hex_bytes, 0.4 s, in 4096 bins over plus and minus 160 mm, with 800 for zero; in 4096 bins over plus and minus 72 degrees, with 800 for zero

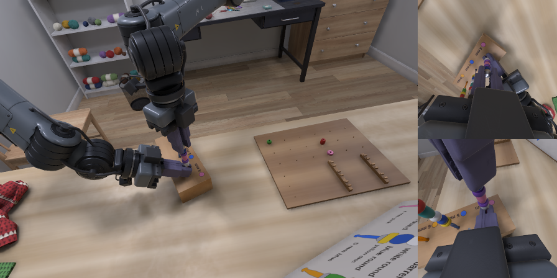R -105 440 336, 83 53 19, 22 0 -97, 3. L -98 344 337, 0 100 0, -63 0 -78, 13. Base. Camera 512, -7 70 71, 99 10 0

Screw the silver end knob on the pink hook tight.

800800800800800800FFF801805801806807D31FFF800800800
